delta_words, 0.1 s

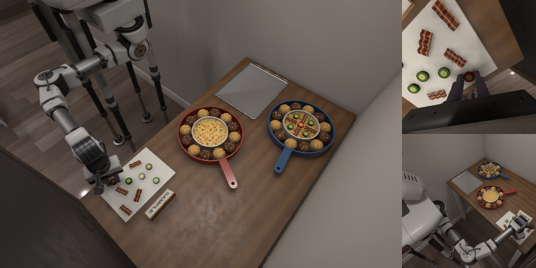R -322 804 314, 0 100 -1, -90 -1 -43, 25. Camera 830, 0 84 54, 100 0 0

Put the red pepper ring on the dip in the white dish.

R up 9 close 1
